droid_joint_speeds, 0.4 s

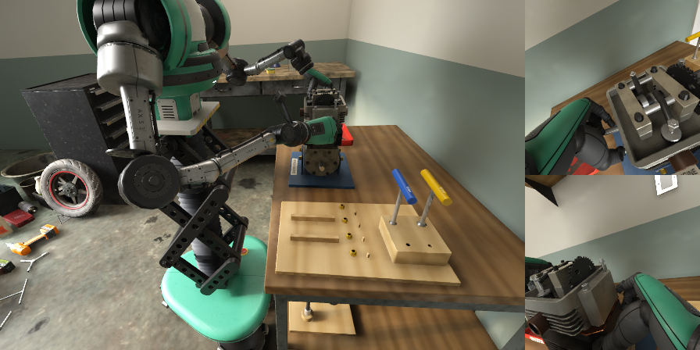R joints 6 36 -41 117 7 -18 79, 423 27 951, 19 85 -49, 96 -5 29, 60, tips 15 -5 124, 15 96 126, 6 43 74, -10 40 66, -22 39 59. L joints 12 51 -17 129 42 -76 46, 426 185 978, -5 -24 -97, -100 2 5, 22, tips 15 -21 124, 15 -73 125, 6 -43 75, -10 -40 66, -22 -39 60. Torso joints 334. Base. Camera 313 -736 1242, -11 85 -51, 99 9 -6

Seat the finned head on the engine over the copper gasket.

[0.00, 0.00, 0.00, 0.00, 0.00, 0.00, 0.00, 0.58, 0.000, 0.026, 0.002, 0.000, -0.005, 0.003, 0.000, 0.000, 0.000, 0.000, 0.000, 0.000, 0.000, 0.000, 0.000, 0.00, 0.00, 0.00, 0.00, 0.00, 0.00, 0.00, 0.77, 0.000, 0.000, 0.000, 0.000, 0.000, 0.000, 0.000, 0.000, 0.000, 0.000, 0.000, 0.000, 0.000, 0.000, 0.000, 0.000, 0.000, 0.000, 0.000]
